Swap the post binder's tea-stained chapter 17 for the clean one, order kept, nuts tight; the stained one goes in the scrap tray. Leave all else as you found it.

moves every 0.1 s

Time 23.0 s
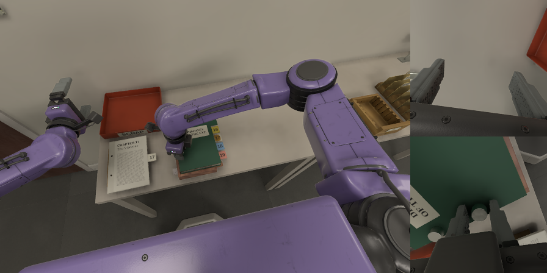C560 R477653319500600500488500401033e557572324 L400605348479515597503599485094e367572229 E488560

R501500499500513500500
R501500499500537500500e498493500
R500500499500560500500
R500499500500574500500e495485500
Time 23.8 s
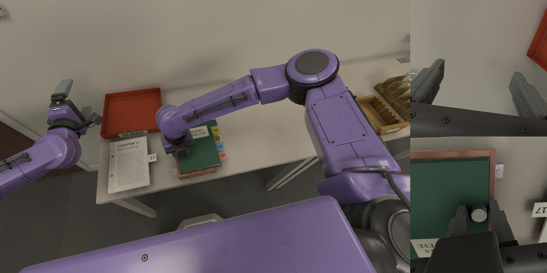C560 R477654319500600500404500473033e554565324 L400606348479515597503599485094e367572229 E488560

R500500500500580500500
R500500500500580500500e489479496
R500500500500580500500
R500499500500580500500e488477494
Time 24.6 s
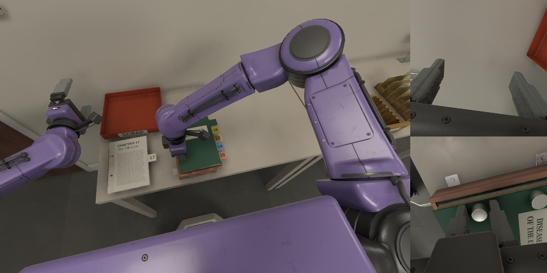C560 R477654319500600500493500600033e546550320 L400605348479515597503599486094e367572229 E488560

R500500500500579500500
R500499500500580500500e480476486
R500499500500580500500
R500499500500580500500e478477482
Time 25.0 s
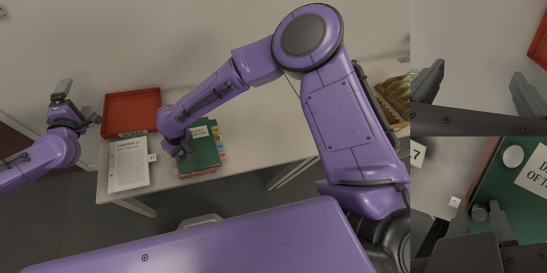C560 R478654319500600500565500576033e539543316 L400606348479515597503599486094e367572229 E488560

R500500500500580500500
R500500500500580500500
R500500500500580500500e475480477
R500500501500579500500
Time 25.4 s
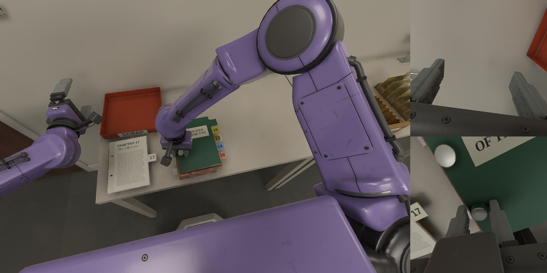C560 R477654319500600500599500486033e531535308 L400605348479515597503599485094e367572229 E488560

R500500501500566501500
R500500501500542501500
R500499500500520500468
R501499500500506500500
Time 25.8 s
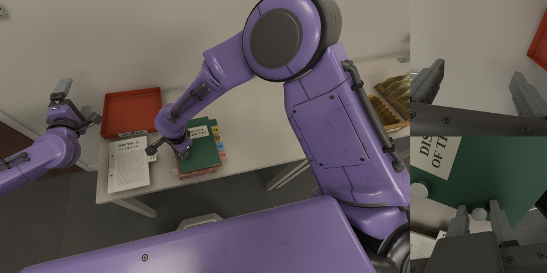C560 R478654319500600500575500434027e526532303 L400605348479515597503599486094e367572229 E488560

hold
hold
R500500500500486500500
R500500500500463500500e514508514
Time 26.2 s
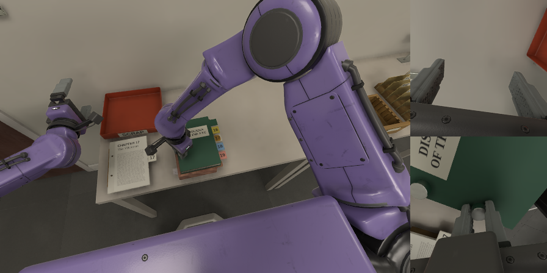C560 R478654319500600500578500438021e526532303 L400605348479515597503599486094e367572229 E488560

R500500500500440500500
R500500500500427500500e526518525
R500500500500422500500
R500500500500421500500e528522524
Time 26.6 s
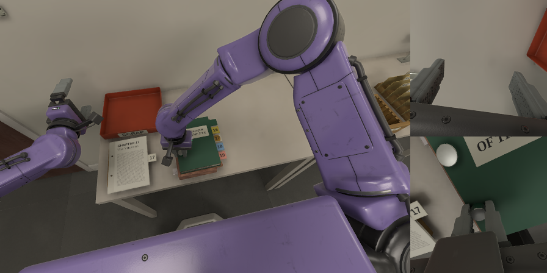C560 R477654319500600500599500511021e533536310 L400605348479515597503599485094e367572229 E488560

R500500500500421500500
R500500500500421500500e526525520
R500500500500421500500
R500500500500420500500e523527516
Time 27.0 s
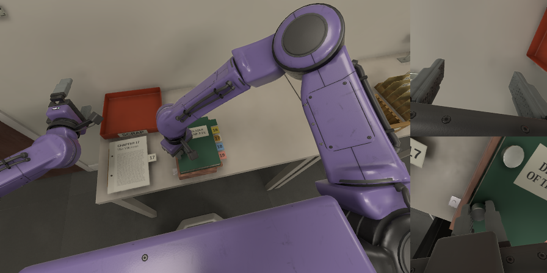C560 R477654319500600500564500577021e541544317 L400605348479515597503599485094e367572229 E488560

R500500500500420500500
R500500500500420500500e521528513
R500500500500421500500
R500500500500421500500e517526509
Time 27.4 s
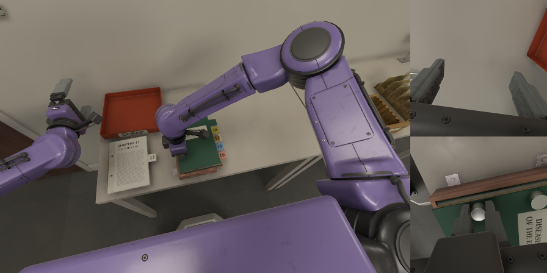C560 R477654319500600500470500595021e547552321 L400605348479515597503599486094e367572229 E488560

R500500500500420500500
R500500500500420500500e514524506
R500500499500420500500
R501500499500420500500e511522504
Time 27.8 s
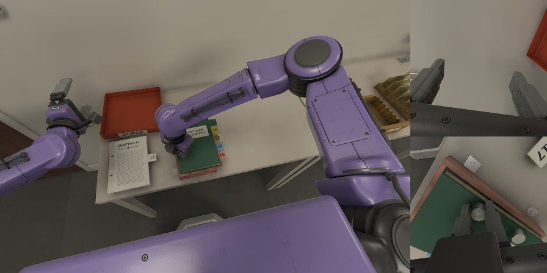C560 R477654319500600500407500537021e552559323 L400605348479515597503599485094e367572229 E488560

R501500499500420500500
R501501499500420500500e512524503
R500501500500421500500
R500501500500421500500e510522502
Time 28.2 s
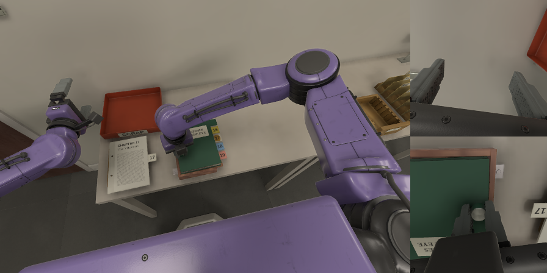C560 R477654319500600500413500451021e555566324 L400605348479515597503599486094e367572229 E488560

R501501500500420500500
R501501500500420500500e508521500
R501501500500433500500
R501501500500457500500
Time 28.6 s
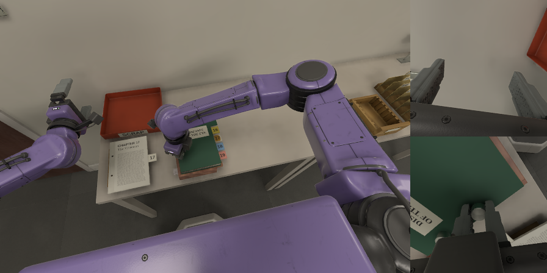C560 R477654319500600500477500403021e557573324 L400606348479515597503599486094e367572229 E488560

hold
hold
hold
hold
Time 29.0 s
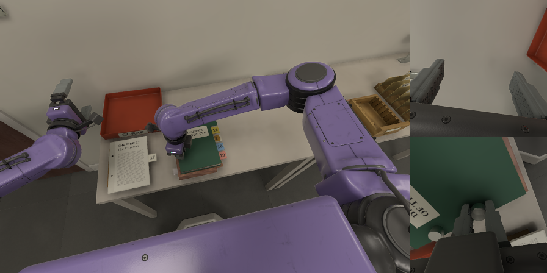C560 R477654319500600500488500401021e558574324 L400606348479515597503599486094e367572229 E488560

R501501501500500500511
hold
hold
hold
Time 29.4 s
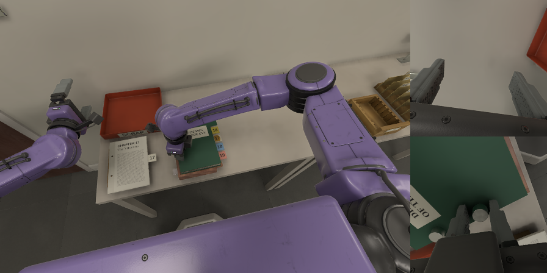C560 R477654319500600500488500401032e557574324 L400606348479515597503599485094e367572229 E488560

R500499499500505500500
R500499499500525500500
R500500499500549500500e496488501
R500500500500568500500e494485500
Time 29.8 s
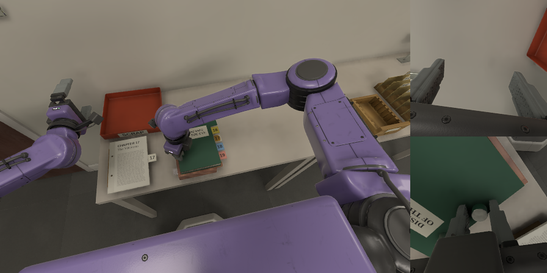C560 R477654319500600500458500409032e557572324 L400605348479515597503599485094e367572229 E488560

R500500500500577500500
R500499500500579500500e492481499
R500499500500580500500e493483499
R500500500500580500500
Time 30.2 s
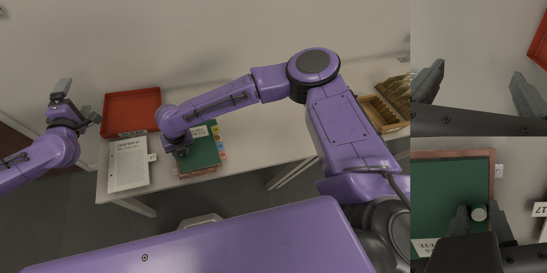C560 R477654319500600500404500473032e555566324 L400605348479515597503599486094e367572229 E488560

R500500500500580500500
R500500500500580500500e490479497
R500500500500579500500
R500500500499579500500e491481496
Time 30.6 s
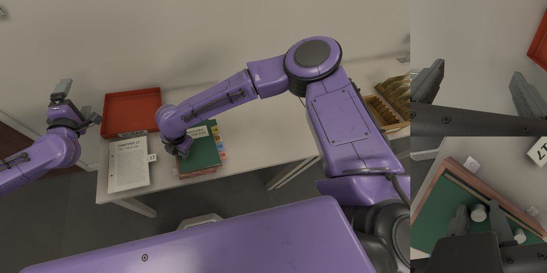C560 R477654319500600500418500558032e552560323 L400605348479515597503599486094e367572229 E488560

R501500500500580500500
R500499500500580500500e487477493
R500499500500580500500
R500499500500580500500e484478491
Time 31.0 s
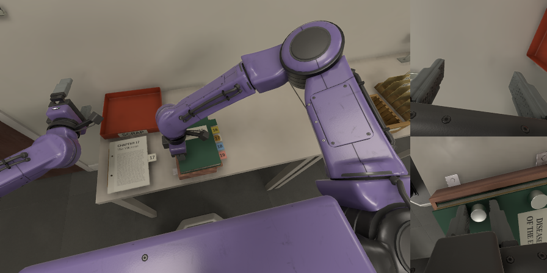C560 R477654319500600500482500598032e547552321 L400605348479515597503599485094e367572229 E488560

R500500500500580500500
R500500500500580500500
R500500500500579500500e479475485
R500499500500579500500
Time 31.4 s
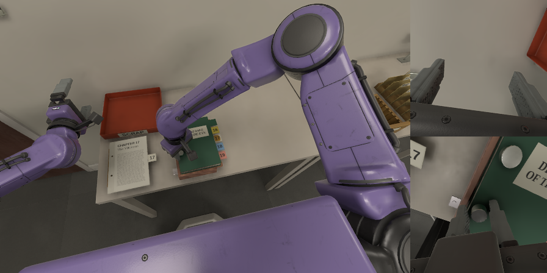C560 R477654319500600500573500568032e541544317 L400605348479515597503599486094e367572229 E488560

R500499500500579500500e479478483
R500499500500580500500
R500500500500580501500
R500500500500580501500e474481476
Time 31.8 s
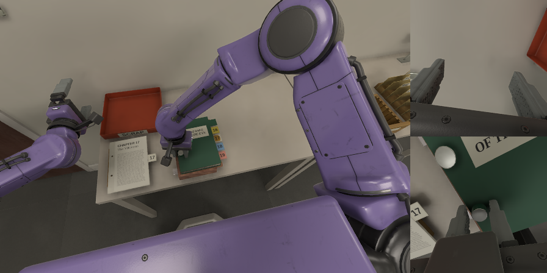C560 R477654319500600500600500498032e533537310 L400605348479515597503599486094e367572229 E488560

R500500500500576500500
R500499501500555500500
R500499501500531500468
hold
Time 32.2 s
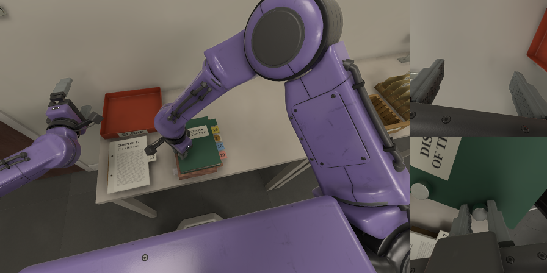C560 R477654319500600500575500433021e526532304 L400605348479515597503599486094e367572229 E488560

hold
hold
R501500500500495500500
R501500500500475500500
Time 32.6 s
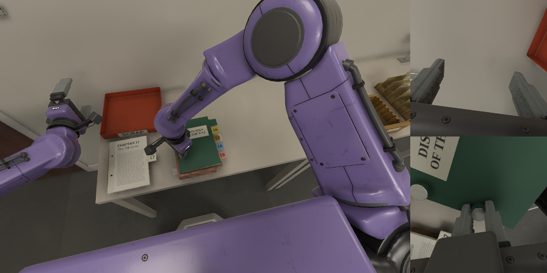C560 R477654319500600500575500434021e526532304 L400605348479515597503599486094e367572229 E488560

R501500500500451500500e518511518
R501500500500432500500
R501500500500424500500e528520526
R501500500500421500500
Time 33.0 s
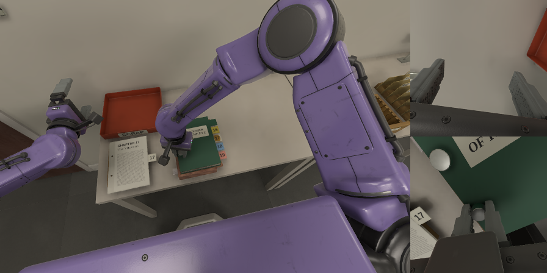C560 R478654319500600500600500500021e532536309 L400605348479515597503599486094e367572229 E488560

R500501500500421500500e528526524
R500501500499420500500
R500501500499421500500
R500501500499421500500e522527516
